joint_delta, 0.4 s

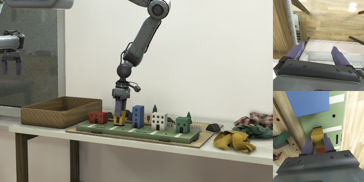R joints 43 62 -115 104 -26 -28 26, 172 -332 94, -7 6 -100, -100 0 7, 34. L joints -14 15 7 110 66 -108 -75, 300 420 239, 0 0 -100, 11 99 0, 94. Torso joints 703. Base. Camera -1746 -1240 517, 91 39 -15, 40 -92 1

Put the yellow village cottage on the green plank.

R504490482492523486498491 B500500500
